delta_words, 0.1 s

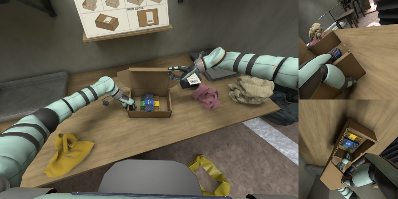R 96 383 442, -96 -10 24, -19 90 -39, 0, tips 10 33 105, 15 43 104, 4 43 104. L -114 614 357, 0 98 -20, -100 0 1, 4, tips 13 -32 104, 16 -48 105, 3 -48 105. Base. Head 1 51. Camera 1435, 0 81 58, 100 0 0

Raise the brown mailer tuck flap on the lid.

R down 10 away 1 tipaway 8 tipright 3t505526488i501488494m500495497 L left 1 down 7 tipaway 0 close 4t503477490i501515494m501507497
